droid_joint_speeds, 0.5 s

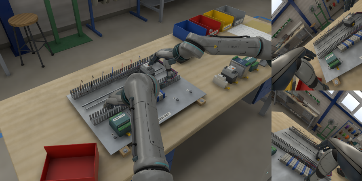R joints 134 39 66 91 60 83 -138, 636 -144 222, 16 3 -99, 96 -22 15, 93, tips 15 -10 122, 21 104 119, 4 105 123, -13 106 120, -28 102 98. L joints 134 39 66 91 77 79 -161, 602 115 201, 0 0 -100, -99 15 0, 93, tips 15 10 122, 21 -103 119, 4 -105 123, -13 -106 119, -28 -102 98. Torso joints 708. Camera 241 479 766, 48 -57 -67, -77 -64 0

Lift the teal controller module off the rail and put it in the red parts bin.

[0.01, 0.03, 0.00, 0.00, 0.01, 0.00, -0.03, 0.00, 0.000, 0.000, 0.000, 0.000, 0.000, 0.000, 0.000, 0.000, 0.000, 0.000, 0.000, 0.000, 0.000, 0.000, 0.000, -0.45, -0.36, 0.02, -0.39, 0.00, -0.39, 0.01, 0.00, 0.000, 0.000, 0.000, 0.000, 0.000, 0.000, 0.000, 0.000, 0.000, 0.000, 0.000, 0.000, 0.000, 0.000, 0.000, 0.000]
